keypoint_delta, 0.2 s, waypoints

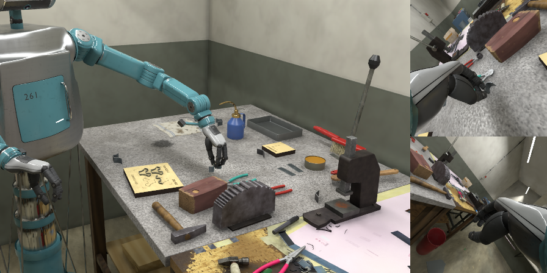R -401 575 1046, 40 88 -24, 83 -46 -31, 24, tips 15 27 125, 24 67 125, 7 66 125. L 49 658 1480, 2 100 0, -70 1 71, 4, tips 15 -37 124, 23 -55 125, 7 -58 125. Base. Camera 717, 1 35 94, 100 -2 0

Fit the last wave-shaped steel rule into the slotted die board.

R500499500503499499496503502t500500500i500500500m500499500 L473485496523499494512497497t501493498i500503499m499503498 B500500500
